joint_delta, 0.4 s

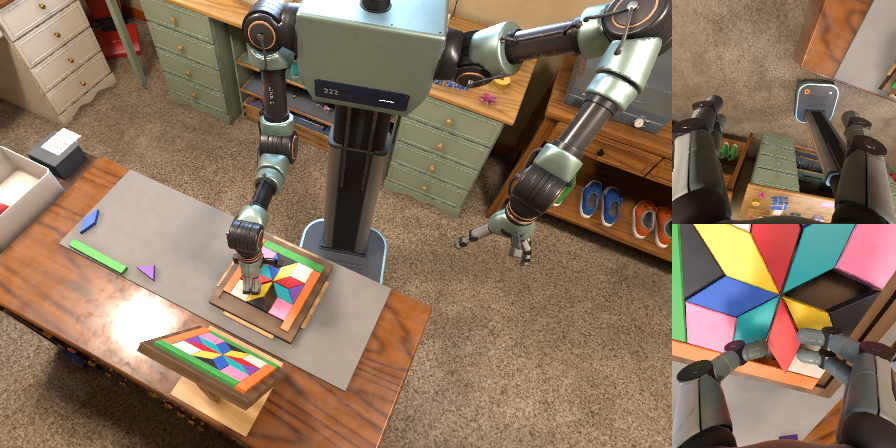R joints 9 -5 90 -5 -100 -7, 469 -203 944, -1 0 -100, 99 12 -1, 28, tips 0 -25 130, 12 21 130, -12 20 131. L joints -23 136 122 -61 47 -60, 411 363 1226, 0 0 -100, 0 -100 0, 126, tips 0 75 145, 12 -74 147, -12 -74 147. Torso joints 916. Base. Camera 966 54 2084, -54 -5 -84, -18 98 6

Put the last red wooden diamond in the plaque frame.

R499501489501512501485t500503499i500497498m500498499 B500500500
